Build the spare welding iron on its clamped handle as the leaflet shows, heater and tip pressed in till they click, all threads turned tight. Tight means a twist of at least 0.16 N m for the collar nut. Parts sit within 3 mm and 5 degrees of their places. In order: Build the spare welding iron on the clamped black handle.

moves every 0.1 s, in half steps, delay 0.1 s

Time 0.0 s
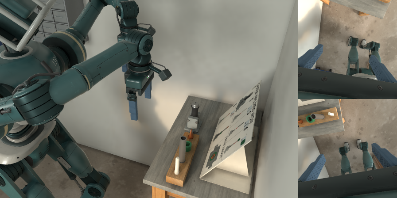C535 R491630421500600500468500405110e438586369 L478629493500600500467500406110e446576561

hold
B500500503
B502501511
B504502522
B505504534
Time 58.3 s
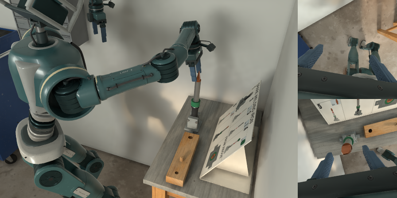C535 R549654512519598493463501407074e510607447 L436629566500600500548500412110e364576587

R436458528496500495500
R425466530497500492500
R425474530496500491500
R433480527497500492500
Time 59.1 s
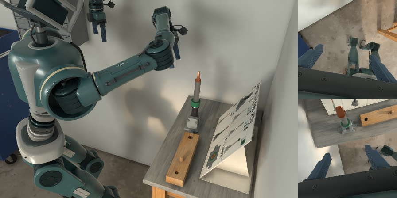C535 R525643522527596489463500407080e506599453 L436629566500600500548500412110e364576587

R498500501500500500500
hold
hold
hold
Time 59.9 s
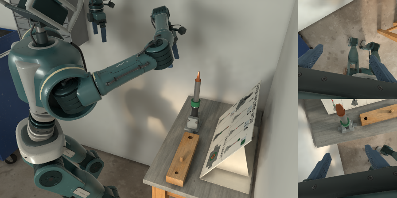C535 R524643522527596489463500407080e506599454 L436629566500600500548500412110e364576587

done
